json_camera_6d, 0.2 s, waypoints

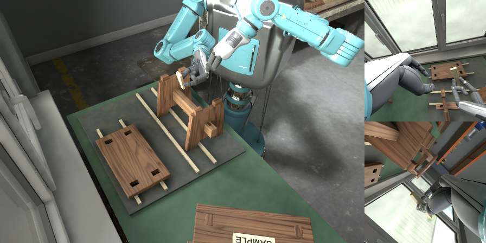R 9 -143 1046, -75 53 -38, 66 63 -41, 6, tips 16 29 125, 16 57 126, 7 44 67. L 96 -178 913, -30 42 86, 58 -63 51, 16, tips 16 -25 124, 15 -68 125, 6 -43 74. Base. Camera 986, 0 -69 -73
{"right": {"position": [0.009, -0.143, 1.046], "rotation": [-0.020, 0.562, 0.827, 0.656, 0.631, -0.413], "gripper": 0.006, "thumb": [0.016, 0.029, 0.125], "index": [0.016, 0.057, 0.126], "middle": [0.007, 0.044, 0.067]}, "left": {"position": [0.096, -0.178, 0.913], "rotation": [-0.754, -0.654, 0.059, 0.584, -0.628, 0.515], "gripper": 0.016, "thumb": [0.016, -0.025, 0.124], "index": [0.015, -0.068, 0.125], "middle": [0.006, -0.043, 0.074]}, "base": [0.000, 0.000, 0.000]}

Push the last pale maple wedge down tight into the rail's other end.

{"right": {"position": [0.040, -0.141, 1.023], "rotation": [-0.123, 0.625, 0.771, 0.671, 0.625, -0.399], "gripper": 0.000, "thumb": [0.016, 0.037, 0.123], "index": [0.017, 0.050, 0.123], "middle": [0.007, 0.044, 0.066]}, "left": {"position": [0.092, -0.180, 0.913], "rotation": [-0.752, -0.656, 0.064, 0.588, -0.623, 0.516], "gripper": 0.016, "thumb": [0.016, -0.025, 0.124], "index": [0.015, -0.068, 0.125], "middle": [0.006, -0.043, 0.074]}, "base": [0.000, 0.000, 0.000]}
